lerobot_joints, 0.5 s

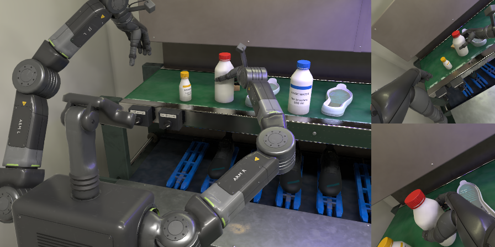R joints 122 36 -95 60 -73 36 -110, 748 -166 396, 35 85 -39, 92 -38 0, 64, tips 15 7 124, 21 85 125, 4 86 125, -12 85 122, -27 82 109. L joints 155 7 -95 45 -74 101 -141, 501 52 530, 0 0 -100, -100 0 0, 96, tips 15 12 123, 21 -106 124, 4 -106 125, -13 -107 122, -28 -104 102. Torso joints 189. Camera -506 -449 854, 84 30 -45, 32 -95 -4
{"right_j1.pos": 122.1, "right_j2.pos": 36.0, "right_j3.pos": -94.7, "right_j4.pos": 60.0, "right_j5.pos": -72.8, "right_j6.pos": 35.5, "right_j7.pos": -109.7, "right_grip.pos": 67, "right_thumb_x.pos": 15.3, "right_thumb_y.pos": 6.6, "right_thumb_z.pos": 124.4, "right_index_x.pos": 21.2, "right_index_y.pos": 85.1, "right_index_z.pos": 125.3, "right_middle_x.pos": 3.9, "right_middle_y.pos": 86.2, "right_middle_z.pos": 125.3, "right_ring_x.pos": -12.4, "right_ring_y.pos": 84.9, "right_ring_z.pos": 121.7, "right_little_x.pos": -27.2, "right_little_y.pos": 82.1, "right_little_z.pos": 109.4, "left_j1.pos": 154.8, "left_j2.pos": 6.5, "left_j3.pos": -95.4, "left_j4.pos": 45.0, "left_j5.pos": -74.3, "left_j6.pos": 101.0, "left_j7.pos": -140.8, "left_grip.pos": 100, "left_thumb_x.pos": 15.1, "left_thumb_y.pos": 12.0, "left_thumb_z.pos": 123.1, "left_index_x.pos": 21.1, "left_index_y.pos": -105.6, "left_index_z.pos": 124.2, "left_middle_x.pos": 4.0, "left_middle_y.pos": -106.2, "left_middle_z.pos": 125.3, "left_ring_x.pos": -12.5, "left_ring_y.pos": -106.9, "left_ring_z.pos": 121.5, "left_little_x.pos": -28.1, "left_little_y.pos": -104.4, "left_little_z.pos": 102.2, "t1.pos": 188.6}

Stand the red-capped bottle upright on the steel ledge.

{"right_j1.pos": 125.6, "right_j2.pos": 32.4, "right_j3.pos": -93.8, "right_j4.pos": 52.8, "right_j5.pos": -69.0, "right_j6.pos": 40.7, "right_j7.pos": -113.2, "right_grip.pos": 50, "right_thumb_x.pos": 17.4, "right_thumb_y.pos": 41.0, "right_thumb_z.pos": 118.4, "right_index_x.pos": 20.3, "right_index_y.pos": 67.1, "right_index_z.pos": 123.3, "right_middle_x.pos": 3.9, "right_middle_y.pos": 76.8, "right_middle_z.pos": 123.8, "right_ring_x.pos": -12.3, "right_ring_y.pos": 80.9, "right_ring_z.pos": 121.6, "right_little_x.pos": -27.5, "right_little_y.pos": 82.3, "right_little_z.pos": 108.9, "left_j1.pos": 154.9, "left_j2.pos": 6.7, "left_j3.pos": -95.3, "left_j4.pos": 45.3, "left_j5.pos": -74.3, "left_j6.pos": 101.0, "left_j7.pos": -140.7, "left_grip.pos": 100, "left_thumb_x.pos": 15.1, "left_thumb_y.pos": 12.0, "left_thumb_z.pos": 123.1, "left_index_x.pos": 21.1, "left_index_y.pos": -105.6, "left_index_z.pos": 124.2, "left_middle_x.pos": 4.0, "left_middle_y.pos": -106.2, "left_middle_z.pos": 125.3, "left_ring_x.pos": -12.5, "left_ring_y.pos": -106.9, "left_ring_z.pos": 121.5, "left_little_x.pos": -28.1, "left_little_y.pos": -104.4, "left_little_z.pos": 102.2, "t1.pos": 188.7}
